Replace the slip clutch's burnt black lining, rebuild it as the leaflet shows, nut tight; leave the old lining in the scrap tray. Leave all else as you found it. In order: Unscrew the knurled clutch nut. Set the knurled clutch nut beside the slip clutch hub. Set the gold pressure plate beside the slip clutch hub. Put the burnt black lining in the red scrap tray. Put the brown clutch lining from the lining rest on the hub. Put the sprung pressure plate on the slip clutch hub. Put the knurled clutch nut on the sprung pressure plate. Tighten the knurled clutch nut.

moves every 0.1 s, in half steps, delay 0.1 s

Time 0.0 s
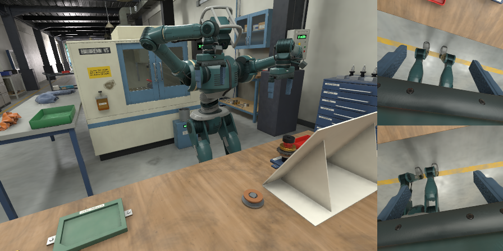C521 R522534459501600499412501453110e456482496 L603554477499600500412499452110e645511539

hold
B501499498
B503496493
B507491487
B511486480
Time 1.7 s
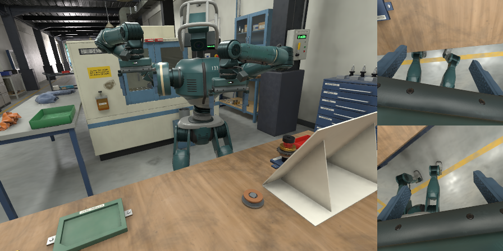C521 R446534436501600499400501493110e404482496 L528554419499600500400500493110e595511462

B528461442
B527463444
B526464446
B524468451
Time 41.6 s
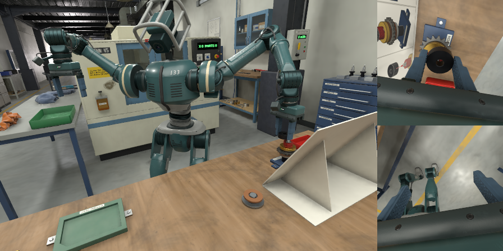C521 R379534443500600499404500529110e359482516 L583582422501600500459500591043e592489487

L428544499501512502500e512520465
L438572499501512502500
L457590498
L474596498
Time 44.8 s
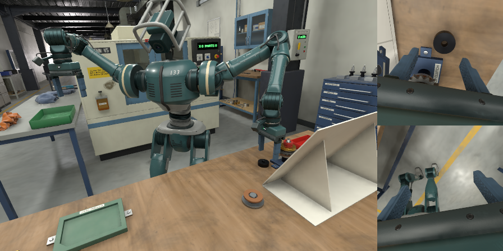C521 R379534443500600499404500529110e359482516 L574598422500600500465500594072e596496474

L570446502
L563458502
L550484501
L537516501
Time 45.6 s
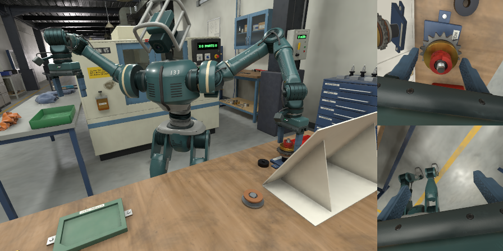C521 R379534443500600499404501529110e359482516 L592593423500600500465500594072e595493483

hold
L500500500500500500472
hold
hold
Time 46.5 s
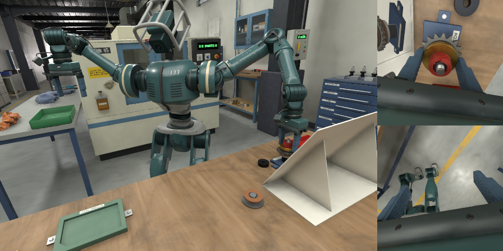C521 R379534443500600499404500529110e359482516 L592593423500600501465499594057e595493482

L500414503
L496408515
L492414530
L499462550
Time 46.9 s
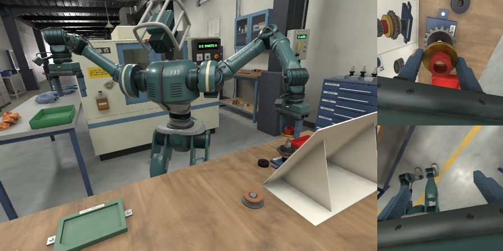C521 R379534443500600499404500529110e359482516 L592576425500600500465500594057e589485493

L512528562
L530574560
L546588548e517526507
L555590540
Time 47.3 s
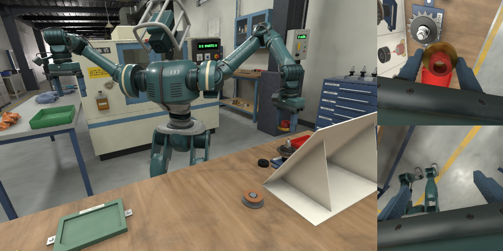C521 R379534443500600499404501529110e359482516 L596582437500600500465500594057e590487499

L556592534
L546592527
L533592519
L520574511
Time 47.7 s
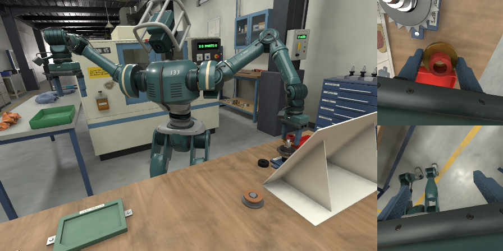C521 R379534443500600499404501529110e359482516 L605600442500600500465500594057e594493496

L508550504
L500524500
hold
hold
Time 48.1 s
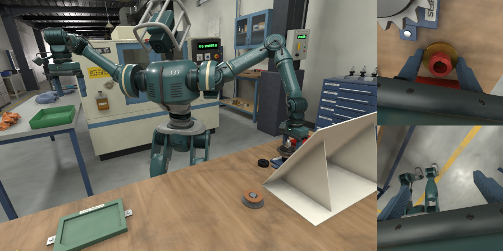C521 R379534443500600499404501529110e359482516 L608612444500600500465500594057e598498490

hold
L500500500
hold
L500502500e503508505
L500504500e504508502
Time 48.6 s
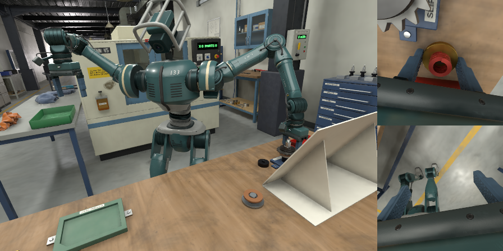C521 R379534443500600499404501529110e359482516 L608612444500600500465500594057e598498490

L500498500e498498497
hold
hold
hold
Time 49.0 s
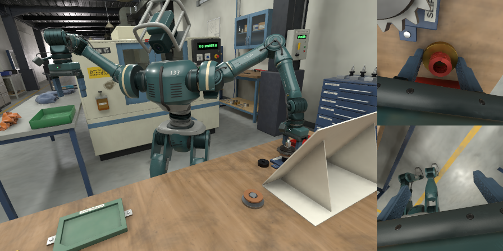C521 R379534443500600499404500529110e359482516 L608612444500600500465500594057e598498490

hold
hold
L500500500500500500515
hold
hold
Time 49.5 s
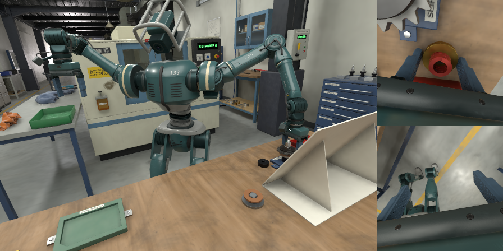C521 R379534443500600499404501529110e359482516 L608612444500600500465500594071e598498490

hold
L500496500
L499476498
L495454493
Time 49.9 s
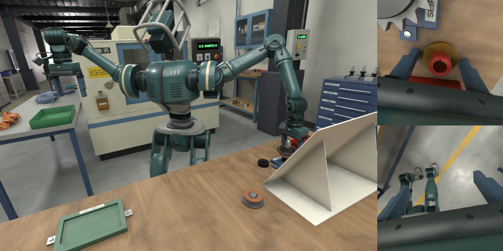C521 R379534443500600499404500529110e359482516 L608610444500600500465500594072e597497491

L485434482
L473426465
L464430449
L460440443e497492492
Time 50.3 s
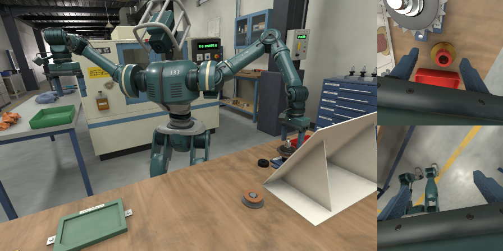C521 R379534443500600499404500529110e359482516 L603596437500600500465500594072e593491493

L461452444
L464464452
L466476455500502500500
L470488458
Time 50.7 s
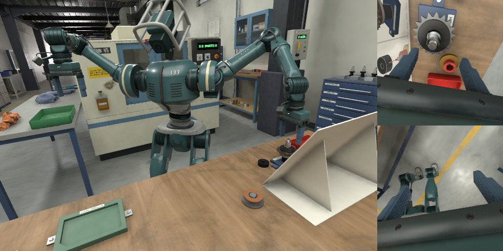C521 R379534443500600499404500529110e359482516 L595587426500600500466500594072e594491489

L480522472
L494548487
L499548498498500501500
L501530502
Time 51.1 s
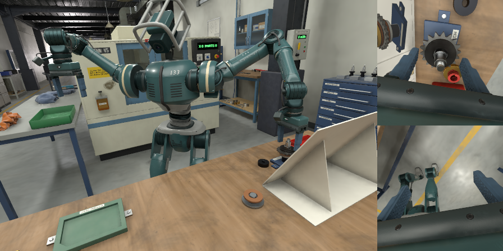C521 R379534443500600499404500529110e359482516 L592594423500600500466500594072e596495483

L498514501
hold
L500500500
hold
hold
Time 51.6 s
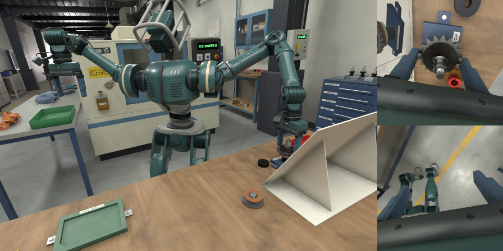C521 R379534443500600499404501529110e359482516 L592596423500600500466500594072e596495483

L500500500500500500472
hold
hold
hold
hold
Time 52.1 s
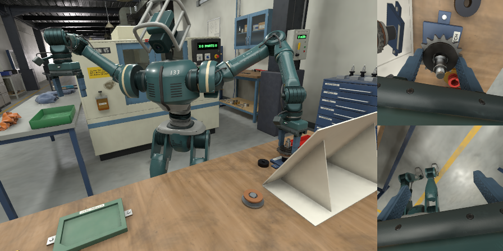C521 R379534443500600499404501529110e359482516 L592596423500600500466500594057e596495483

L500488500
L500470500
L500446500
L500424500e487480534
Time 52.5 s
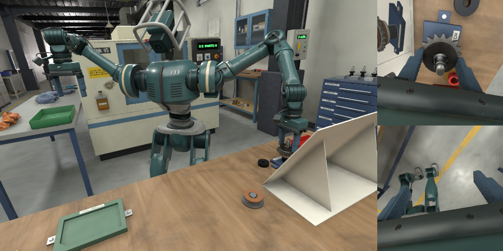C521 R379534443500600499404500529110e359482516 L592593423500600500466500594057e596494484

L504412499e487480536
L510408497500502500500e486480532
L530426498501514502500e493492525
L554454501501534502500e505510518
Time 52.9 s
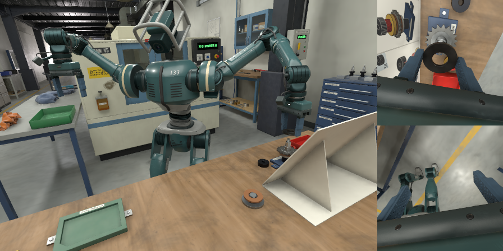C521 R379534443500600499404500529110e359482516 L593575423500600500467500594057e592489491

L574486519501546502500e511520522
L582510543502552499500e510522535
L578524562502552499500
L574526573502552499500
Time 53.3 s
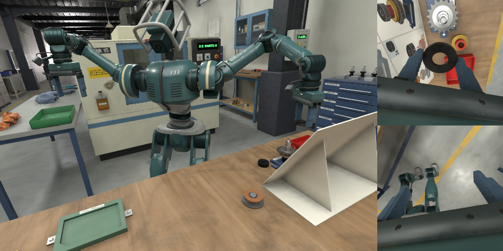C521 R379534443500600499404500529110e359482516 L607571427499600500496500600057e594493497

L571528577500554500500
L567532578500554500500
L561542572503552500500
L556558566503550500500
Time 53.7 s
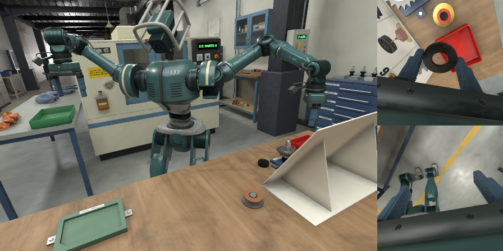C521 R379534443500600499404501529110e358482516 L622577442499600499534501594057e594497507

L543574550502536499500e511540519
L530586535500518500500
L517580520
L509562509
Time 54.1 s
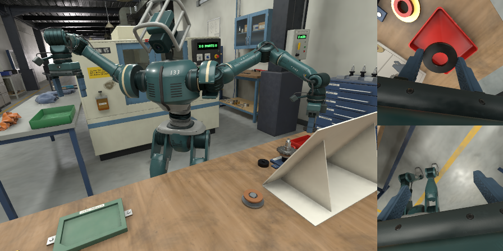C521 R379534443500600499404501529110e359482516 L632592453499600500557500582057e596505511

L502536503
L500514500
hold
hold
